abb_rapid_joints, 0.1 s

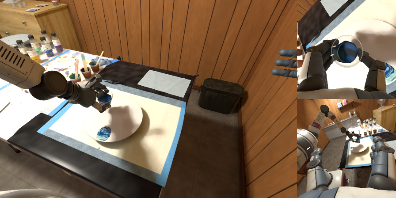R joints 159 34 -2 100 52 -85 -28, 533 -195 385, -4 100 -7, 97 2 -26, 126, tips 0 -75 145, 23 74 147, 0 74 147, -23 74 147. L joints 153 42 -1 121 -20 18 20, 595 331 117, 64 -23 -73, -65 -67 -36, 48, tips 0 34 144, 23 -28 146, 0 -32 147, -23 -27 146. Torso joints 144. Camera 206 24 548, 70 21 -68, 28 -96 0
T_ROB_R: MoveAbsJ [159.2,34.0,-1.6,100.0,51.6,-84.9,-28.4], vmax, fine, tool0;
T_ROB_R: g_MoveTo 126.1;
T_ROB_R: Set_thumb [0.0,-75.3,145.1];
T_ROB_R: Set_index [23.0,73.6,146.7];
T_ROB_R: Set_middle [0.0,73.6,146.7];
T_ROB_R: Set_ring [-23.0,73.6,146.7];
T_ROB_L: MoveAbsJ [152.8,42.2,-1.4,121.5,-19.7,17.7,20.4], vmax, fine, tool0;
T_ROB_L: g_MoveTo 48.3;
T_ROB_L: Set_thumb [0.0,33.9,144.4];
T_ROB_L: Set_index [23.0,-27.5,146.2];
T_ROB_L: Set_middle [0.0,-32.2,146.7];
T_ROB_L: Set_ring [-23.0,-26.8,146.1];
Set_torso [144.2];

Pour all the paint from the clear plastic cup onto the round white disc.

T_ROB_L: MoveAbsJ [152.8,41.6,-1.6,121.5,-20.1,17.8,19.9], vmax, fine, tool0;
T_ROB_L: g_MoveTo 33.7;
T_ROB_L: Set_thumb [0.0,26.1,143.0];
T_ROB_L: Set_index [23.0,-23.5,145.3];
T_ROB_L: Set_middle [0.0,-28.2,146.2];
T_ROB_L: Set_ring [-23.0,-22.1,145.1];
